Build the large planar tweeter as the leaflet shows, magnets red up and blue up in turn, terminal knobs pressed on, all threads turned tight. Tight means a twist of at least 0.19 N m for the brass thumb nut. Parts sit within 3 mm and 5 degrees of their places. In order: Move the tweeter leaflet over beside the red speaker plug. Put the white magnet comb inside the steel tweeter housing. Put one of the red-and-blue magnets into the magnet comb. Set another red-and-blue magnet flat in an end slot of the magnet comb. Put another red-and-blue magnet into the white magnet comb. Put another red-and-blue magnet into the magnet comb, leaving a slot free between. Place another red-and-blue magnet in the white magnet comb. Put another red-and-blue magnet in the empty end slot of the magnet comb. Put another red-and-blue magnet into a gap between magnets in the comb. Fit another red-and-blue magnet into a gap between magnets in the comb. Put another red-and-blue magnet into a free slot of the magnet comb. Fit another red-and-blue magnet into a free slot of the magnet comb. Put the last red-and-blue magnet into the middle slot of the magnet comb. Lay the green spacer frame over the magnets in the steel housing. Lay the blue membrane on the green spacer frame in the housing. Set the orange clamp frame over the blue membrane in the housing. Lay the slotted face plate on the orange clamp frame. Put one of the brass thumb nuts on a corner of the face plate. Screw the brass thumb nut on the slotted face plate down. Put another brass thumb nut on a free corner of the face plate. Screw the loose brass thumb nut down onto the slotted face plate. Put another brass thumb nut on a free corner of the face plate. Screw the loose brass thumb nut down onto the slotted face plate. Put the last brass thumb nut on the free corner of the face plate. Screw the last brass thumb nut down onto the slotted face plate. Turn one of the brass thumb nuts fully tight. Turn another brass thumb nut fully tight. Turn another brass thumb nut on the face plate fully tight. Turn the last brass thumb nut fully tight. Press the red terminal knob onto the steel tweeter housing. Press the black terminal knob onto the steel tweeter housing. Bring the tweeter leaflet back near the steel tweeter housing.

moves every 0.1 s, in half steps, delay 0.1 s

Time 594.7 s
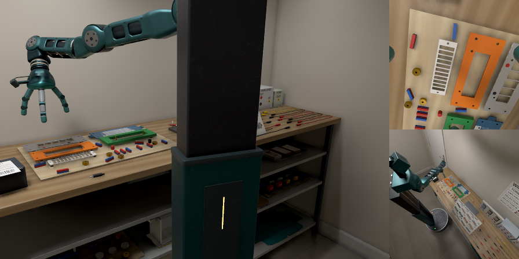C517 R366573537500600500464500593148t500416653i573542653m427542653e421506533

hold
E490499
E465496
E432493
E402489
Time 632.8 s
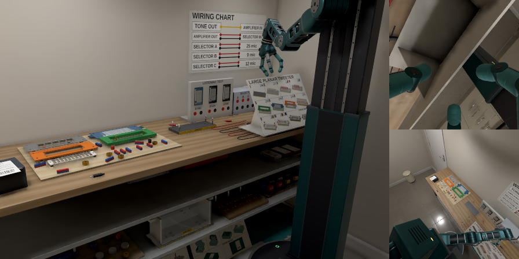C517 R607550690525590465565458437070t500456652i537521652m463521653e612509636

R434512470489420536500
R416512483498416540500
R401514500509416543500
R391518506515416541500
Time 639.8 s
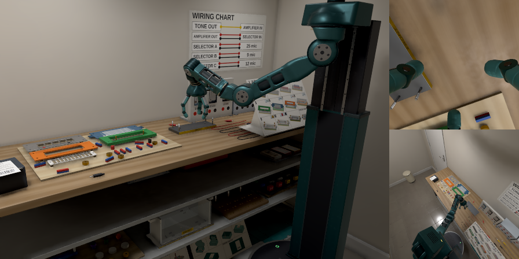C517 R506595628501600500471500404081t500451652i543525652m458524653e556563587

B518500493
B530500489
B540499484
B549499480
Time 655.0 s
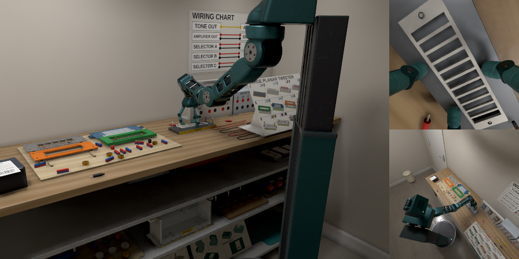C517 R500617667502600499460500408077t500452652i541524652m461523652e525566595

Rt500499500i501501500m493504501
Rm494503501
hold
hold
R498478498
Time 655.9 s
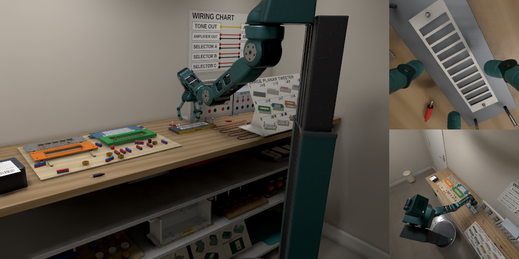C517 R499607667502600499460500408082t500451652i542524652m456525653e524564596

hold
hold
hold
Rt500499501i501501501m499501500
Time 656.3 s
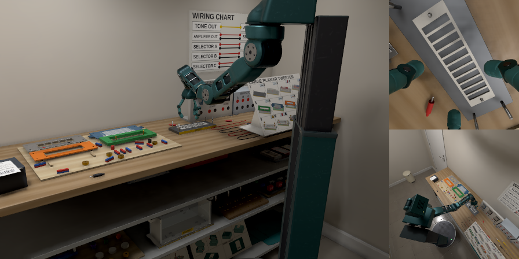C517 R499606667502600499460500408081t500451652i542524652m458524653e524564597

Rt500490502i509505502m491505501
Rt500480503i520511502m480511502
Rt500469500i526515500m474515500
Rt500478499i522513498m478512498
Rt500484497
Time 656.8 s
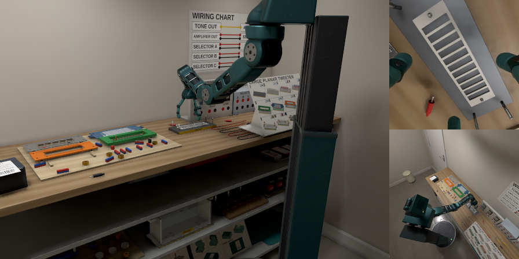C517 R499606667502600499460500408134t500424655i565538655m435538655e524564597

hold
hold
Rt500500499
R492500490t500510500i495497500m505497500
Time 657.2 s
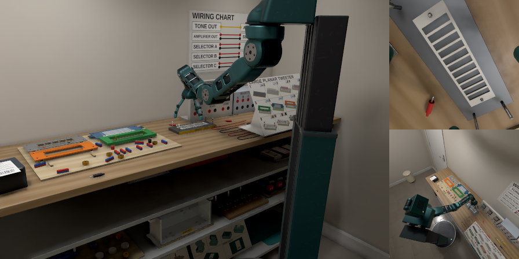C517 R499606667502600499460500408148t500414653i573542653m427542653e524564597

R475500471500502504500t500513500i490494500m509495500
R456500448500504508500t500512500m510494500
R441500428500504510500t500508499i492495499m509495499
R433500419500504512500t500505500i491495500m509495500
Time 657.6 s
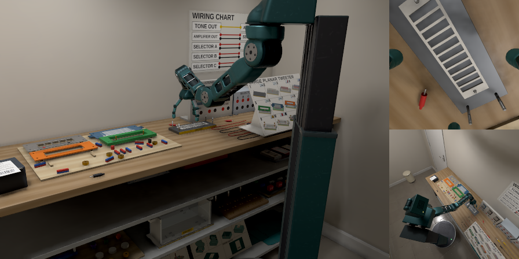C517 R493606659498600499458499409128t500428653i563536653m437536653e521569590

R429500415498506512500t500504500i491495500m510494500
R431500417498506512500t500505500i490494500m510494500
R431500417498506512500t500507500i491495500m510494500
R431500417498504512500t500508500i491495500m510494500
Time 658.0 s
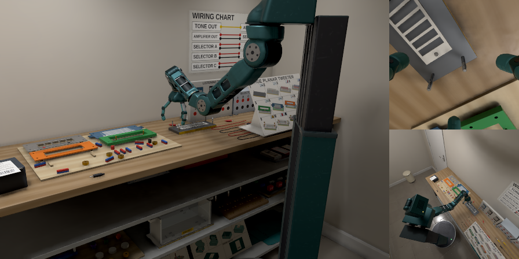C517 R477606641489599500455495411105t500435653i552530653m449529653e517574580

R429500417498504512500t500508500i490494500m510494500
R429502417498506512500t500508500i490494499m510494496
R429502415498506512500t500508500i490494494m510494491
R429500417499504514500t500508500i489494489m510494487
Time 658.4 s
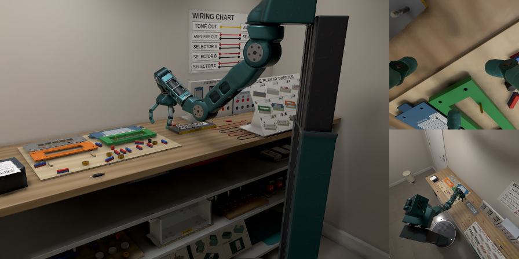C517 R461606622480598501452491413080t500445653i540523652m462522650e511577570

R431502417499504514500t500510499i489494486m511494488
R433508419498504512500t500512493i490494490m510494493
R433516421498504512500t500512489i491495494m509495497
R443522434498504510500t500512486i492495498
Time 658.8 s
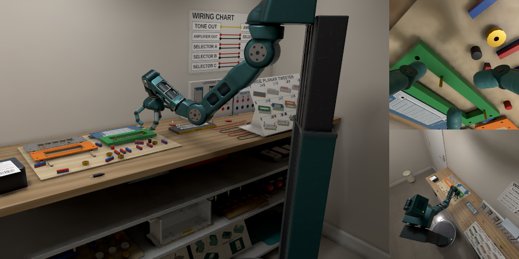C517 R446607604470596501450485415050t500459648i526515638m475514637e507577561

R464530455498502506500t500511490m505497499
R483526477500502504500t500509495i495497500m505497500
R494512492t500507499i496498500
Rt500505500m502499500
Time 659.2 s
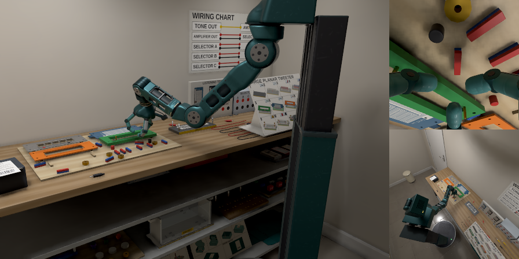C517 R438613596466594502449483416030t500473636i519511637m482510637e506578557

Rt500504500
Rt500502499m501499499
Rt500503499i497498498m504498498
Rt500501500i499500500m501500500
Rt500502500i498499499m502499499
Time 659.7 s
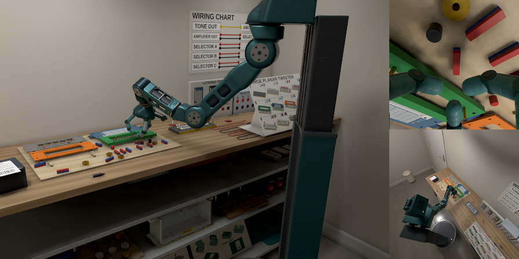C517 R438612596466594502449483416020t500479636i515509636m485509636e506578557

Rt500502501i501501501m498501501
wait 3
R500518496
R500534494
R502538496
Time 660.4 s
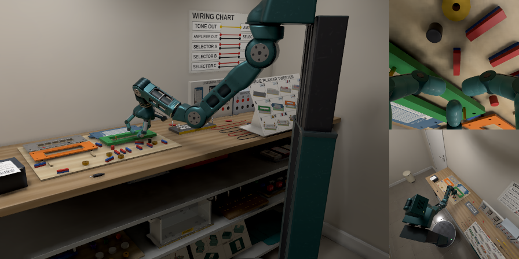C517 R438615595466594502449483416021t500481637i516509637m483510636e507579557

R502532498
R500518500
hold
hold
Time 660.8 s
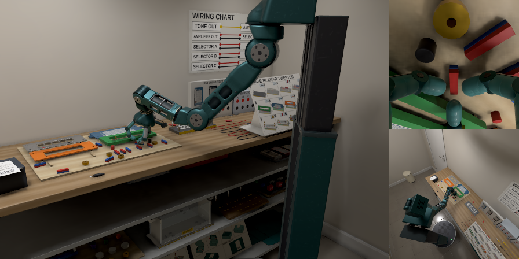C517 R438620595466594502449483416021t500481637i516509637m483510636e508580556

Rt500503500i498499500m502499500
Rt500505500i496497500m504498500
Rt500505500m504497500
Rt500505500i495497500m504497500
Rt500504500i496498500m504497500
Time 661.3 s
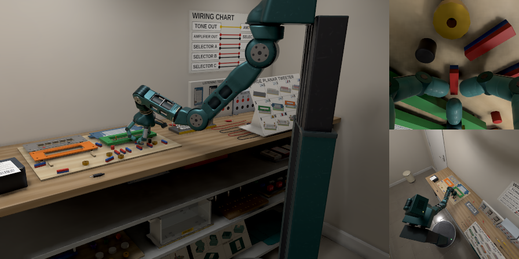C517 R438620595466594502449483416013t500486637i513507637m487508637e508580556

Rt500501499i498499499m502499499
Rt500503496i494497495m504497496
Rt500506495i491495492m507496494
hold
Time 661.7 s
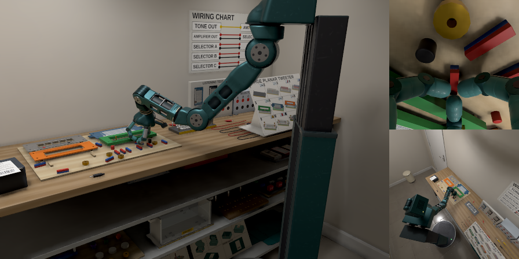C517 R438620595466594502449483416008t500486636i511507637m491505634e508580556

Ri491495493
Rt500507495
Ri491495494
hold
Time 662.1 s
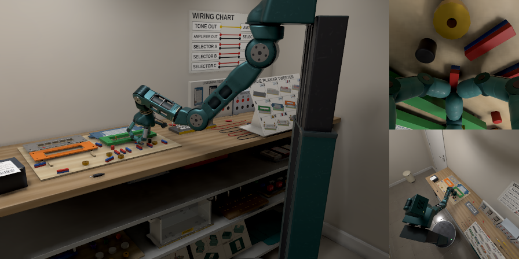C517 R439620595466594502449483416004t500486637i511506636m496502631e508580556

R500496500
R500472500
R504444506500502500500
R519432527500510500500
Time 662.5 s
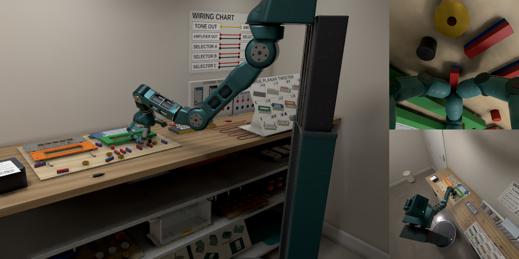C517 R439616595466594502449483416004t500486637i511506637m496502631e507579557

R538436553500518500500
R551458578502524500500
R558482594504528500500
R562496598504530500500
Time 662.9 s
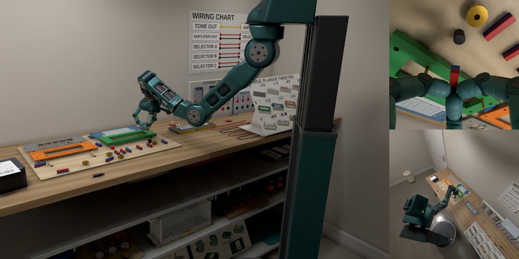C517 R447605609466594508437484424004t500486637i511506637m496502631e509577565

R564498596504530502500
R566498593504532502500
R570498589502532500500
R574498589502534500500
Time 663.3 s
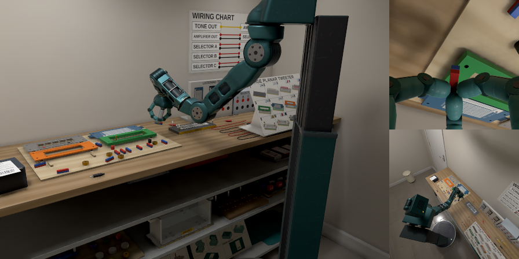C517 R462605630468593518421485440004t500486637i511506637m496502631e514576574

R574500589500534500500
R575502585500536500500
R577504581498538502500
R579516573496538500500
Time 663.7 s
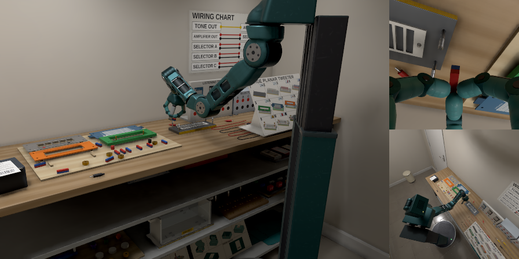C517 R478605649474593525408484463004t500486637i511506637m496502631e519573584

R574530561494536498500
R550542538496524500500
R523544517498512500500
R506528504
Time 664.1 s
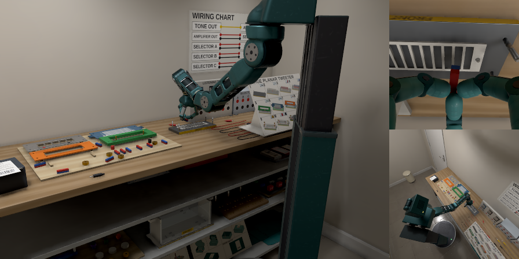C517 R492612660479594526403483485004t500486637i511506637m496502631e523571590

R500508500
hold
hold
R500500498508494494500
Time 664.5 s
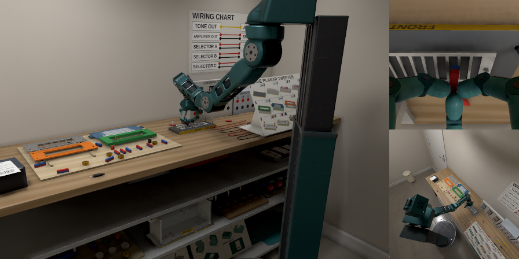C517 R492614661480594527403483486004t500486637i511506637m496502631e523571590

R500502498516490487500
R498508496514490489500
R498512498
R500514500502498498500
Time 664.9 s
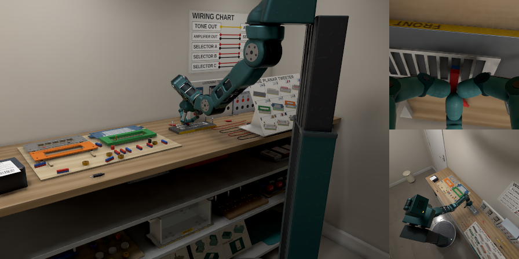C517 R492616660484593533403491479004t500486637i511506637m496502631e523574586

R502514502
hold
hold
Rt500508495i492494494
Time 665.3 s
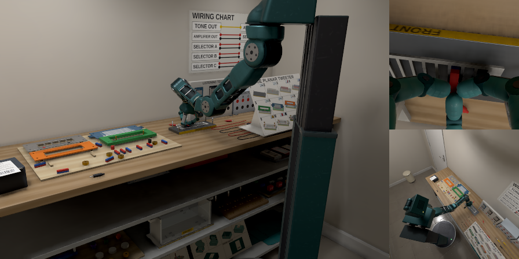C517 R492618661484593533403491478004t500486637i511506637m496502631e523574586

Ri492494494
R500500500i492494494
R500502500i492494494
R500504500t500506496i494495495
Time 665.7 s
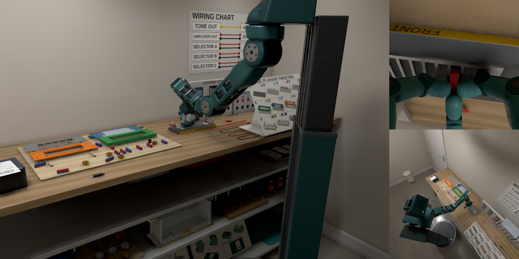C517 R492618661484593533403491478004t500486637i511506637m496502631e523574586

Rt500502499i498498499
Rt500499500i501500500m499500500
Rt500498500i501501500m499501500
Rt500497500i502501500m498501500
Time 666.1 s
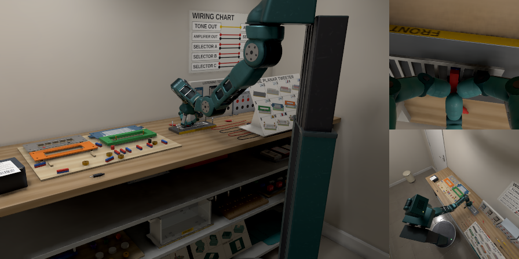C517 R492618661484593533403491478005t500486637i511507637m496502631e523574586

Rt500497500i503502500m494504502
Rm493504504
Rm493504504
Rt500500499m495503503
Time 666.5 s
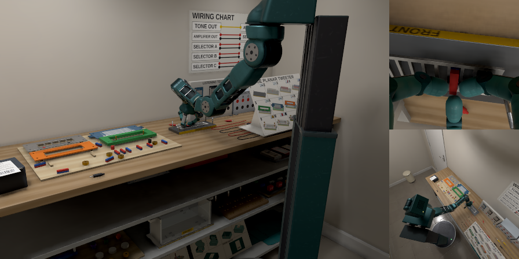C517 R492618661484593533403491478014t500483637i514508637m490506634e523574586

R500492500m497502502
R500486500
R498488500
hold
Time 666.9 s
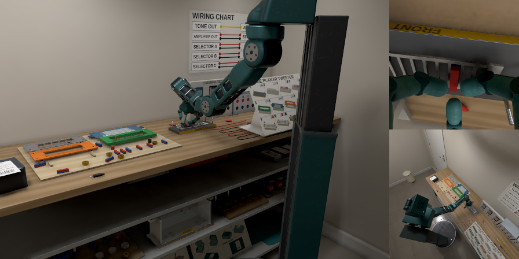C517 R492617661484593533403491478017t500483636i515508637m486508636e523574586

hold
hold
R498474496t500495500i505503499m495503500
R493450486500494498500t500489501i510506500m490506501
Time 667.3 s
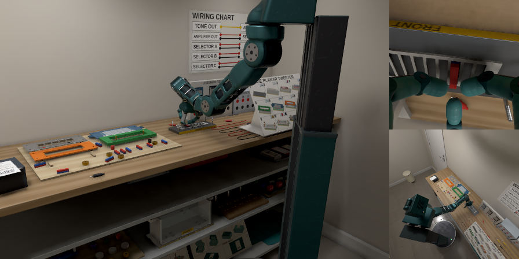C517 R492616660484593533403491478017t500483636i515509637m486508636e523574586

R476444459498478492500t500485502i514508502m486508502
R461454429493462486500t500488503i511506503m489507503
R451468414491454486500t500493502
R446484406491450486500
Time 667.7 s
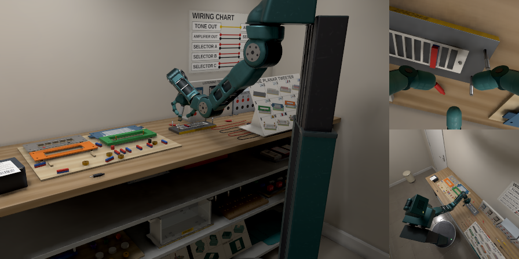C517 R484604647484595526411497455050t500466639i529517639m472516639e519576580

R446496404491448486500
R446498406492448488500
R446500406492448492500
R446500404492446492500
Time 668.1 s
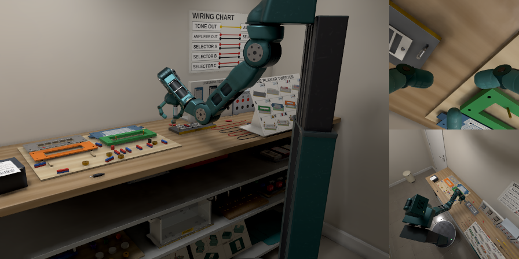C517 R472603626485598514435501424052t500465639i529517639m471517639e516580570

R444500404492446494500
R444500406490446496500
R446504404490446498500
R446506406490448500500
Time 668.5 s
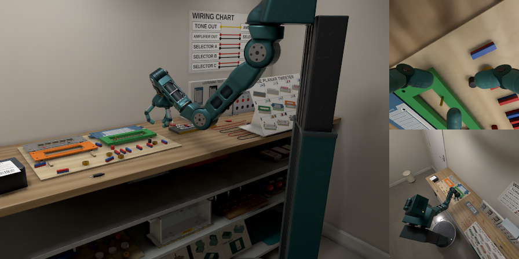C517 R460604604485599502471497404052t500465639i529517639m471517639e513582561

R448516410492450500500
R453528418492454502500
R468536441494468502500
R483536469496482502500
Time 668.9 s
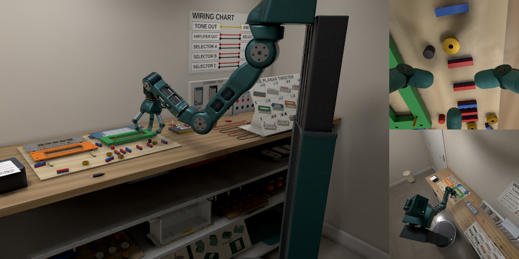C517 R451609587486599492503492400052t500465639i529517639m471517639e513584554

R494524490
hold
R500500500
R500500500
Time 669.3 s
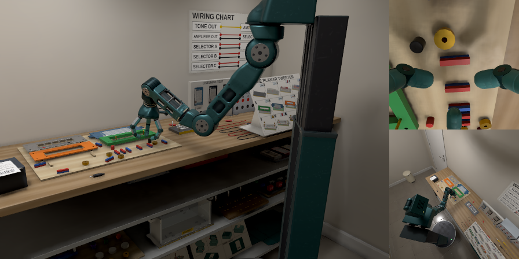C517 R450612585486599491506491401052t500465639i529517639m471517639e514585553

R500502500500498500500
R502512500500490500500
R502522498500484500500
R502526498
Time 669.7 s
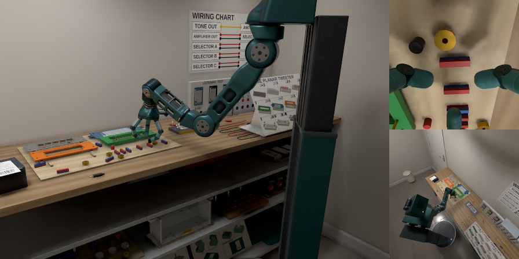C517 R450615585487599490513491401052t500465639i529517639m471517639e515586553

R502524498500496502500
R500522500
R500520500500500500500
R500512500
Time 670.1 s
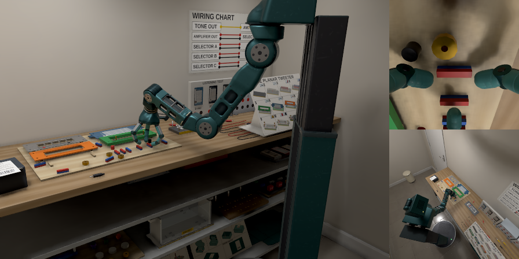C517 R450620585486598489515491401052t500465639i529517639m471517639e517588552

hold
R500500500
Rt500504497i498499497m502499497
Rt500506497i493496497m507496497
Rt500506498i491495498m509495498
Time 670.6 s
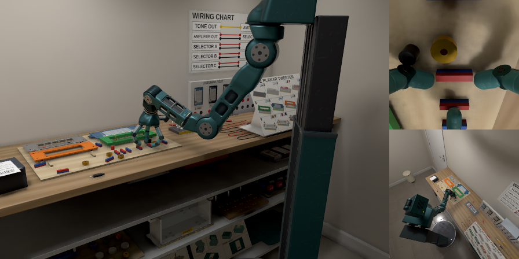C517 R450620585486598489514491401045t500469637i527516637m473516637e517588552

Rt500508499i496498499m504498499
Rt500497501i498499499
Rt500500499i495497496m502499498
Rt500502498i490495494m506497496
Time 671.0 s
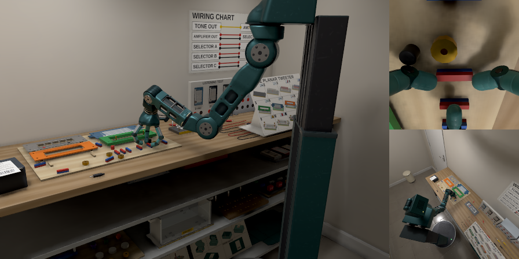C517 R450620585486598489514491401041t500468638i526515637m478513636e517588552

Rt500507497i490494495m508496496
Ri491495496
Rt500508495
hold
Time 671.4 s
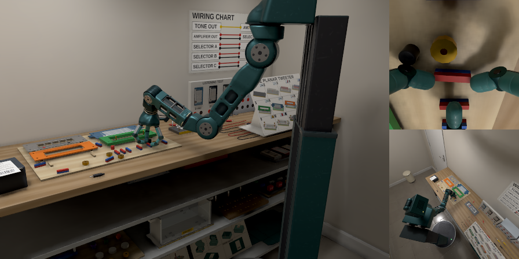C517 R450620585486598489514491401036t500468638i525514637m485509632e517588552

Ri491494496
hold
R500494500
R502468500
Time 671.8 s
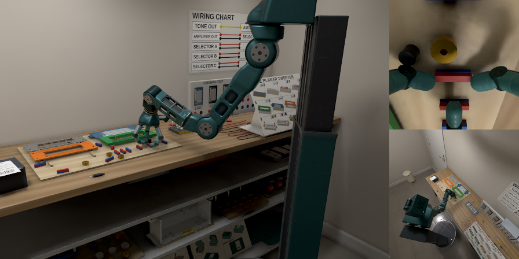C517 R450620585486598489514491401035t500468637i526515637m485509632e517588552

R506442508
R526438539t500507497i490493494
R549448570
R564466590
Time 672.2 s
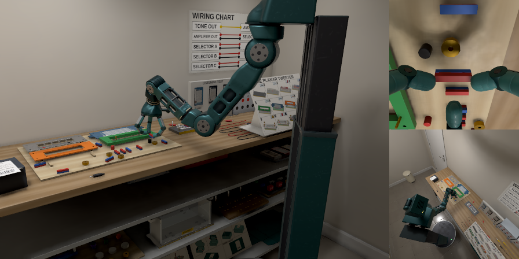C517 R456608593486598490514492401035t500468637i525515637m485509632e516585557

R570482597
R572492601
R570498599500502500500
R570500599
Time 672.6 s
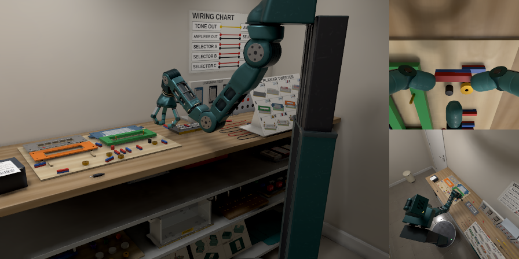C517 R471606614486598489514491401035t500468637i525515637m485509632e523585568

R570500599i490493494
R570500599i490493494
R570500597i490493494
R570498599i490493494
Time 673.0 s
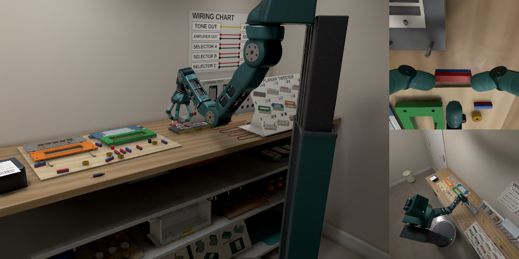C517 R486606636486598489514491401035t500468637i525515637m485509632e529582580

R570500599502502500500i490493494
R572502599i491493494
R570506597i491493494
R568514595i491492494
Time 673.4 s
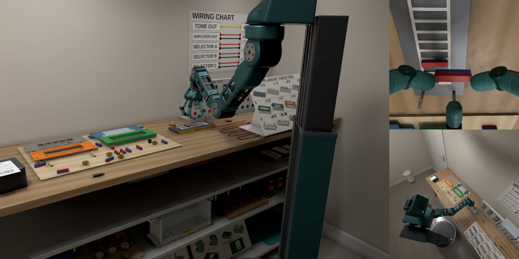C517 R502606658486598489513491401035t500468637i525515637m485509632e536576592

R564524588i491492494
R547534564502502500500i491492494
R525538537i491492494
R509526514i491492495
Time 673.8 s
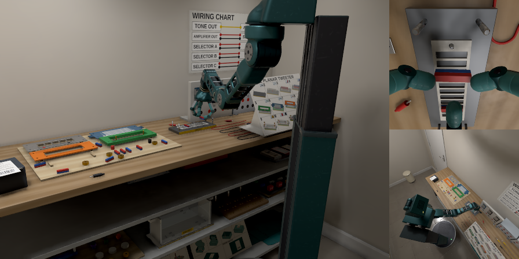C517 R512612672486598489512490401035t500468637i525515637m485509632e541570599

Ri491492495
Ri491492495
Ri491492495
R500502500i491492495
